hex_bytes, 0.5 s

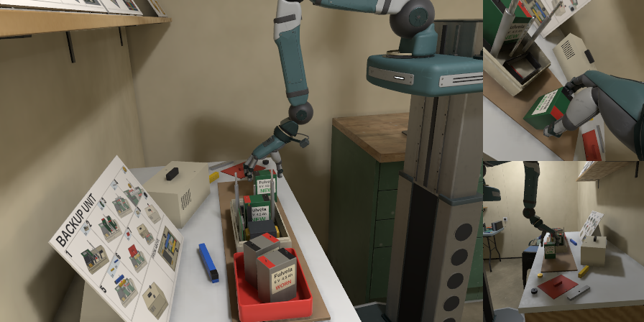R 52 488 1175, -3 99 16, -99 -1 -14, 84, tips 15 -3 124, 21 96 125, 4 96 126. Camera 587, -2 35 94, 100 5 0

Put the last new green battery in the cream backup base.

8008008008008008003EF80184D80180679E8018007B0800
